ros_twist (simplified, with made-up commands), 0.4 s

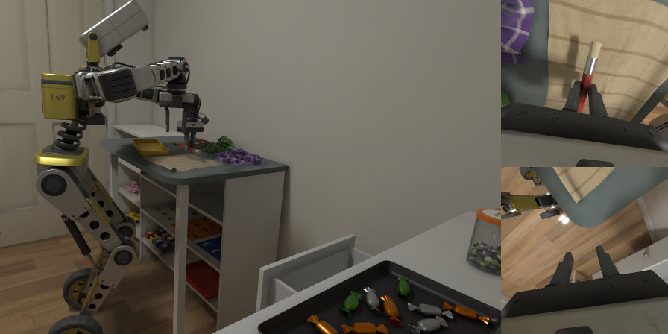R 327 -284 981, 0 0 -100, 100 -1 0, 44. L 424 17 857, 0 0 -100, -90 -44 0, 17. Base. Camera 191 -1490 1142, 32 92 -23, 95 -31 7

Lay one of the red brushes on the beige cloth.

right_twist: {linear: {x: 0.000, y: 0.000, z: 0.000}, angular: {x: 0.00, y: 0.00, z: 0.00}}
right_gripper: {position: 0.044}
left_twist: {linear: {x: -0.005, y: -0.021, z: -0.094}, angular: {x: 0.01, y: 0.00, z: -0.01}}
left_gripper: {position: 0.010}
cmd_vel: {linear: {x: 0.000, y: 0.000}, angular: {z: 0.000}}
